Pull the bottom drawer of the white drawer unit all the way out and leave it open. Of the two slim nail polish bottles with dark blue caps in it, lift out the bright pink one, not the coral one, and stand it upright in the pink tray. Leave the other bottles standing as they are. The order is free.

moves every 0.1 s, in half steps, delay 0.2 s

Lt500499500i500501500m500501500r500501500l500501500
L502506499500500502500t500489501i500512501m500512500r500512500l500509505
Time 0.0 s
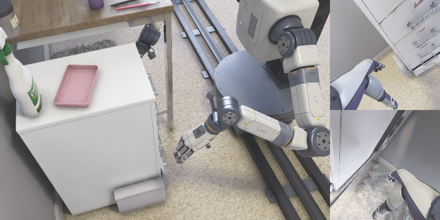C550 R452757522500600500404500472096t515488623i521606624m504606625r487607622l472604602e497695609 L516737406500600500596500528096t515512623i521394624m504394625r487393622l472396602e614721401

L507514498499498504500t500488501i500514501r500512500l500508504
L514532495496496507500t500486501i500513500m500512500r500511500
L523550491493496513500t500487500i500512500m500512500r500512500l501511503
L534570488491494519500t500488500i500512500m500512500r500512500l500513502
L541586485490492524500t500488500i500512500m500512500r500512500l500512501
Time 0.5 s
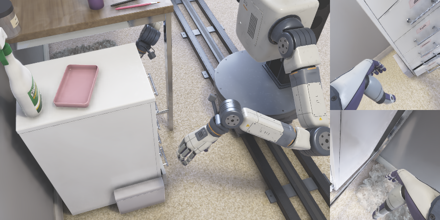C550 R452757522500600500404500472096t515488623i521606624m504606625r487607622l472604602e497695609 L517741405496600498596504529072t515497625i521411625m504408625r488407622l473407608e618722402

L545596484490490526500t500489500i500512500m500512500r500512500
L547600483488490526500t500490500i500512500m500512500r500512500l500508499
L547600483488490526500t500491500i500507500m500512500r500512500l500509499
L545598482488492526500t500491500i500505500m500505500r500505500l500509500
L545600484488492526500t500497500i500503500m500504500r500504500
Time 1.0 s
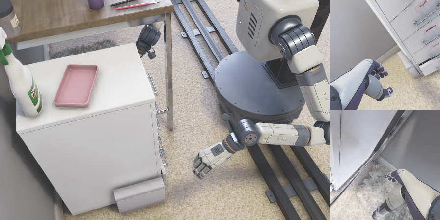C550 R452757522500600500404500472096t515488623i521606624m504606625r487607622l472604602e497695609 L527764400476596488590526535034t515479625i521431625m504428625r488428622l473425609e640734420

L545600482488490526500t500499500i500501500m500501500
L545600484487490528500t500494498i500504499m500504499r500502500
L545600484487490528500t500498500i500501500m500501500
L545600484488490526500t500494498i500504499m500502499
L543598484490490526500t501490497i500506498m500503499
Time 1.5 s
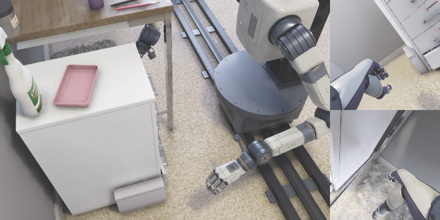C550 R452757522500600500404500472096t515488623i521606624m504606625r487607622l472604602e497695609 L538788396456587476578550537020t515471624i521436625m504435625r488434622l473432610e652742444

L538590487490492524500t500502500i500499500m500499500
L534578488491494520500t500505502i500496501
L527558490492494517500m500498501
L518538492495496511500
L509520496497498505500
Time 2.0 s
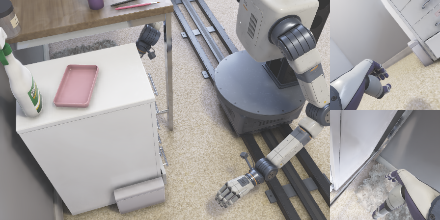C550 R452757522500600500404500472096t515488623i521606624m504606625r487607622l472604602e497695609 L547811392442574466564567537020t515471624i521436625m504435625r488434622l473432610e648748455

L502508499
hold
hold
hold
B500496497
B500486490
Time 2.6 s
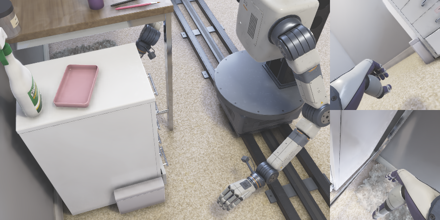C550 R452757522500600500404500472096t515488623i521606624m504606625r487607622l472604602e497695609 L549814391440571463561571537021t515471624i521435625m504434625r488434622l473432610e645750456

B500472480
B501459471
B502449465
B503443460
B505440457
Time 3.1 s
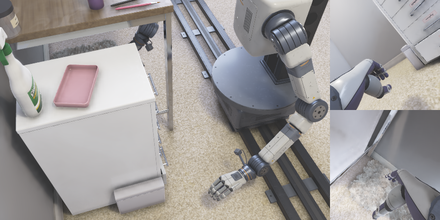C550 R448757545500600500402500479096t515488623i521606624m504606625r487607622l472604602e499695633 L536814408437571468563571532021t515471624i521435625m504434625r488434622l473432610e634750469

B507442458
B508446461
B508455467
B508467475
B506479483
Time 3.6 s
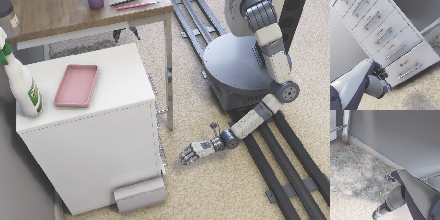C550 R441757600500600500400500494096t515488623i521606624m504606625r487607622l472604602e505695678 L507814451433571477567571522021t515471624i521435625m504434625r488434622l473432610e614750495

B502490492
hold
hold
hold
hold
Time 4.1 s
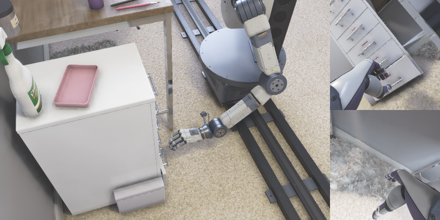C550 R440757614500600500400500499096t515488623i521606624m504606625r487607622l472604602e507695686 L499814463432571480568571519021t515471624i521435625m504434625r488434622l473432610e609750500

hold
L492506498
L481514493
L467526490
L458536488
L458538488
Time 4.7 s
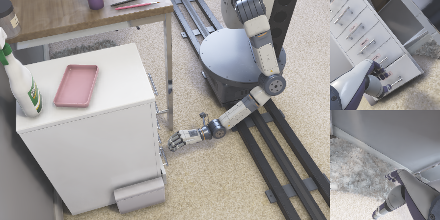C550 R440757614500600500400500499096t515488623i521606624m504606625r487607622l472604602e507695686 L497816461432571480568571519021t515471624i521435625m504434625r488434622l473432610e605752499

L465536490
L475532494
L482528496
L490526498
L496522499
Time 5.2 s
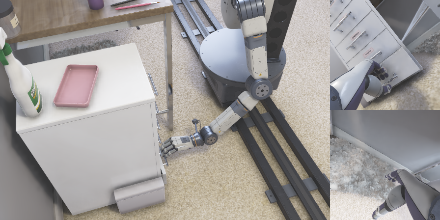C550 R440757614500600500400500499096t515488623i521606624m504606625r487607622l472604602e507695686 L489824459432571480568571519021t515471624i521435625m504434625r488434622l473432610e593754497

L498512500
L500506500
hold
Lt500494500i500504500m500505500r500505500l500505500
hold
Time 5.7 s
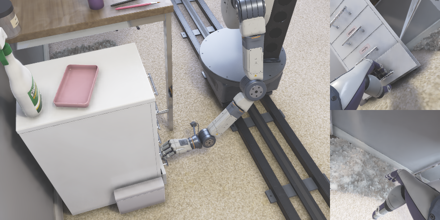C550 R440757614500600500400500499096t515488623i521606624m504606625r487607622l472604602e507695686 L487829459432571480568571519021t515471624i521435625m504434625r488434622l473432610e588755497

Lt500495500i500504500m500505500r500506500l500506500
Lt500495500i500504500m500505500r500505500l500502500
Lt500496500i500504500m500505500r500506500l500500499
Lt500495500i500504500m500506500r500501500
Lt500495500i500505500m500506500
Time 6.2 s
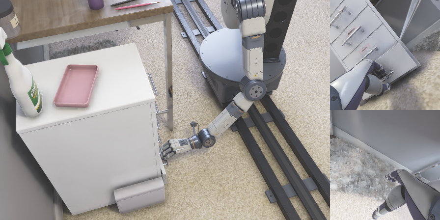C550 R440757614500600500400500499096t515488623i521606624m504606625r487607622l472604602e507695686 L487829459432571480568571519007t515464625i521441625m504442626r487441622l473437610e588755497

Lt499495500i500505500m500505500
Lt500496498i500502499m500501499r500502499l500499500
Lt502485493i499509496m500503497r500503499l500500501
Lt504472484i499515492m501507495r501505498l500501500
Lt504470482i499518491m501508495r501504498
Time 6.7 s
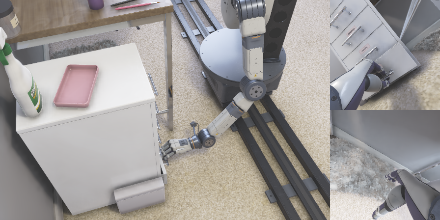C550 R440757614500600500400500499096t515488623i521606624m504606625r487607622l472604602e507695686 L487829459432571480568571519000t515458624i521445626m504448625r487442622l473437609e588755497

Lt505468479i498520490m501509495r500504498l500502499
Lr500503499
Ll500501500
hold
L500494498t505470480
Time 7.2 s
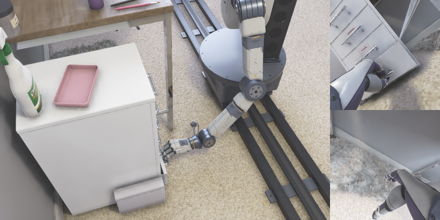C550 R440757614500600500400500499096t515488623i521606624m504606625r487607622l472604602e507695686 L487829459432571480568570519000t516451621i522446625m506450623r488446620l473438609e588755497

Lr500503499l500502500
Ll501502500
L498494500i496520490m499508496
Ll501502500
Lr501503499
L504494499
L510494502t506469480m500508496
L523494506l500502499
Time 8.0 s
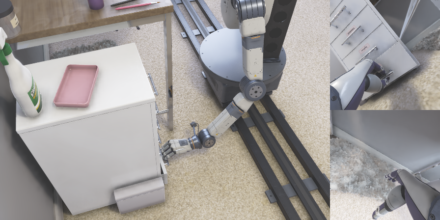C550 R440757614500600500400500499096t515488623i521606624m504606625r487607622l472604602e507695686 L487829459432571480568570519000t515451621i522446625m505451623r488447620l473438609e588755497

L538494511
L556494515
L571494519l501502500
L581494522i498521490
L587494525
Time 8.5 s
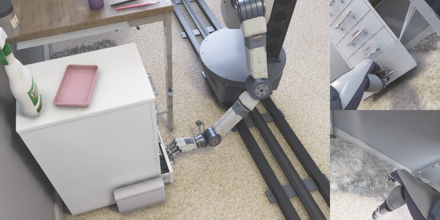C550 R440757614500600500400500499096t515488623i521606624m504606625r487607622l472604602e507695686 L496829461432571481568570519000t515451621i521446625m504452623r488447621l473438609e594755498

L587494525i498521489
L589496525t506468479
L589496525
L589496525
L587496525
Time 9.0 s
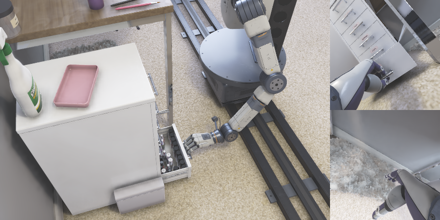C550 R440757614500600500400500499096t515488623i521606624m504606625r487607622l472604602e507695686 L519829468432571480568570519000t515452621i521446625m504452623r488447620l474439609e613750504

L587494525r500504499
L589494525
L587496525
L587496523r501505498
L587496523
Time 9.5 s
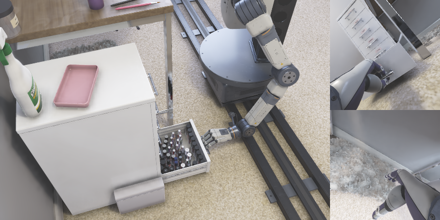C550 R440757614500600500400500499096t515488623i521606624m504606625r487607622l472604602e507695686 L541829474432571480568571519000t515452621i521446625m504452623r488448621l473439609e625744509

L583496524
L575496520l500502499
L560496516
L546496513
L537494509
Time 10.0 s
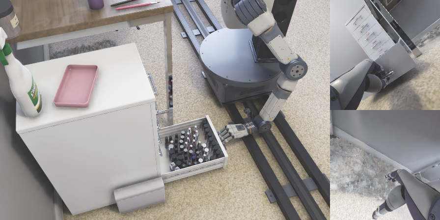C550 R440757614500600500400500499096t515488623i521606624m504606625r487607622l472604602e507695686 L558829479432571480568571519000t515452621i521446625m504452623r488448621l473439609e631739512

L531494507l501501500
L529496507r500504498l499501500
L533496508
L535494508
L533494508
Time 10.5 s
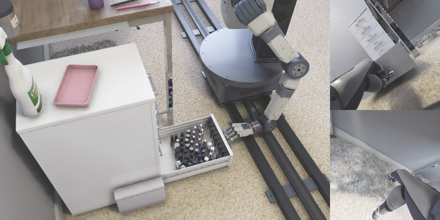C550 R440757614500600500400500499096t515488623i521606624m504606625r487607622l472604602e507695686 L563829481431570481568571519000t515451621i522445625m504450624r488446622l473437609e633738513

Lt506470480
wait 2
L516494504
L502492499t504476486i498518492m501507496r501506498
L500488498t501492496i499506498m500502499r500502499l500501500
L502482499t500501500i501498500m500498500r500498500l500498500
L504480499t500502499i501496500m500496500r500495500l500496500
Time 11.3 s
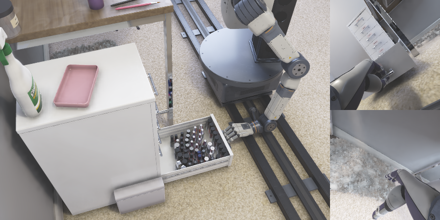C550 R440757614500600500400500499096t515488623i521606624m504606625r487607622l472604602e507695686 L563829481432571481569570519000t515451621i521444625m504450624r488446622l473437609e634738513

L506478501t500501499i501494500m500495500r500495500l500494500
L509480504t500505500i500494501m500490500r500491500l500495500
L515474506t501505500m501490500r500495500l500501500
L516456504501498494500t501505500i500499500m501493500
L514436503505498487500t501505500m500499500
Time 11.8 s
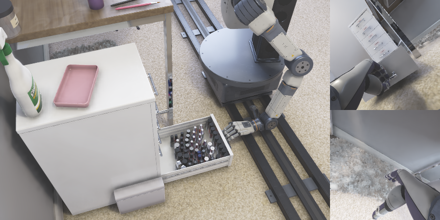C550 R440757614500600500400500499096t515488623i521606624m504606625r487607622l472604602e507695686 L564825481432571480568570519009t514464624i521439625m503442625r487439622l473432609e637735514

L504418501507500479500t500502501
L492408500508502475500e560410514
L480414499508502475500e540440555
L474426496507500479500e521472583
L475442492505500481500e504494579
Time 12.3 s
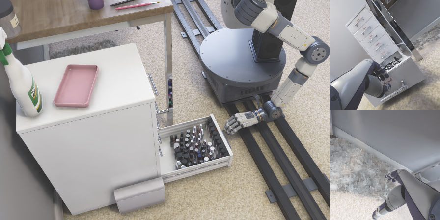C550 R440757614500600500400500499096t515488623i521606624m504606625r487607622l472604602e507696686 L566807482444581484578558522017t515469625i521438625m504437625r488436622l473434609e652715519

L480456491504500484500e500500553
L483468492503500488500e499500531
L491484496e499502514
hold
hold
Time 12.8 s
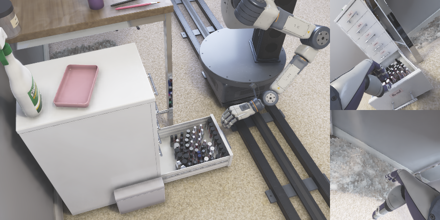C550 R440757614500600500400500499096t515488623i521606624m504606625r487607622l472604602e507696686 L561795480456589487585546524016t515469625i521438625m504437625r488436622l473434609e653714531

hold
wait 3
L500502502
hold
hold
hold
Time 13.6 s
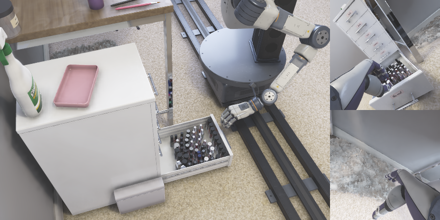C550 R440757614500600500400500499096t515488623i521606624m504606625r487607622l472604602e507695686 L561795480456589487586546524016t515469625i521438625m504437625r488436622l473434609e652714532

Lt500501500i500498501
Lt499509502i499488503m501508495r500504497l500501500
Lt499524502i497474502m502518479r501518485l503511495
Lt500535499i496465498m502517464r502526465l507525479
Lt501533496i495471495m502508462r502517455l506524464
Lm501502477r501504464l503512460
Li498494498m500502490l500502476
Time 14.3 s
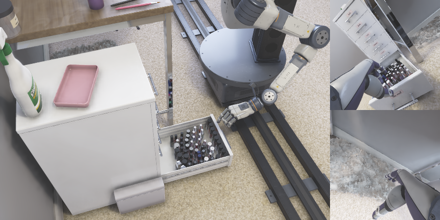C550 R440757614500600500400500499096t515488623i521606624m504606625r487607622l472604602e507695686 L561795480456589487586546524044t514492627i519411628m506455601r489456603l476449601e652714532

Lm500501494r500498495l500499491
Lr500500498l500500498
Lt500498501i500502501m500499498l500499497
L495502495500500498500t500482502i500519502r500500499
L487502487501500494500t500483502i500518502
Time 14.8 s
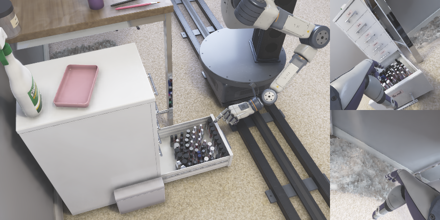C550 R440757614500600500400500499096t515488623i521606624m504606625r487607622l472604602e507695686 L561795480456589487586546524071t515512623i515394623m506457575r490460567l479462563e652714532

L468504472503500488500t500488500i500513500
L449506455506502483500t500492499i500510499e494496379
L444508452507502481500t500490500i500511500e483496366
L453504458503502486500t500487500i500512500e480492386
L469500474502500492500t500489500i500512500e485492426
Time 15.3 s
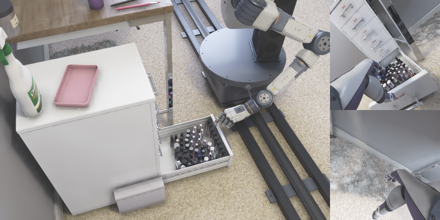C550 R440757614500600500400500499096t515488623i521606624m504606625r487607622l472604602e507695686 L555796475463592490589539525042t515494625i515416625m506457575r490460566l479461560e652714517

Lt500491500i500510500e493494468
L497498497t500491500i500505500
Lt500499499i500503499
L500500500t501486496i502517495m500500498r500500498l500500498
Lt500497499i500503499m500500499r500500499l500500499
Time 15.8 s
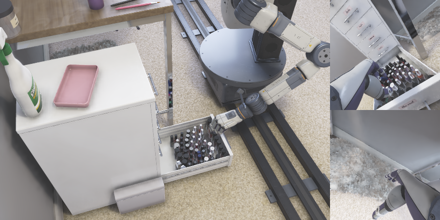C550 R440757614500600500400500499096t515488623i521606624m504606625r487607622l472604602e507695686 L549797469469595492591532525017t515477625i515432625m506457575r490460566l479461560e649712500

Lt501486497i502510497m500500498r500499498l500500498
Lt499503501i499495502m500500501r500500501l501500501
L499500498498500500500t499505502i498492503
L498500491496496501500t499507502
L494498480493492502500i499496501
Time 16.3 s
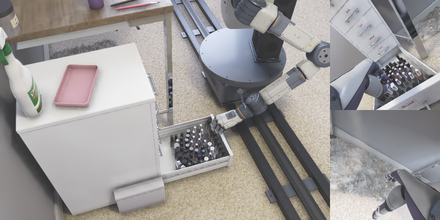C550 R440757614500600500400500499096t515488623i521606624m504606625r487607622l472604602e507695686 L549797469469595491591532525004t515468623i516440624m506457574r490460565l479461559e649712500

L489498467490486506500e494512499
L480498454486484505500e485510476
L472500446486482505500e473498440
L464500446492488498500e458478399
L459504457501498488500e447470387
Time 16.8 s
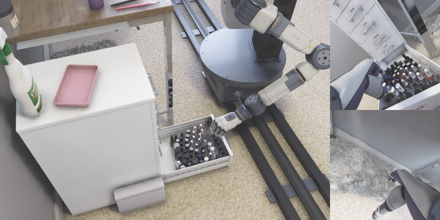C550 R440757614500600500400500499096t515488623i521606624m504606625r487607622l472604602e507696686 L546796463467593483588537530012t515473624i515434626m506456574r490460566l479461560e647713497

L458506471509508481500e440466391
L461508482513512479500e438466405
L462508487515514479500e437470419
L462508489517514479500e434468424
L463514491514512483500e428474431
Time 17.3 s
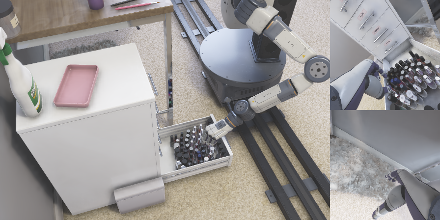C550 R440757614500600500400500499096t515488623i521606624m504606625r487607622l472604602e507695686 L537797453477596484591527530012t515473624i515434626m506456574r490460566l479461560e634706472

L469528493512510484500e428482442
L477536494509508488500
L487532495
L496522499
hold
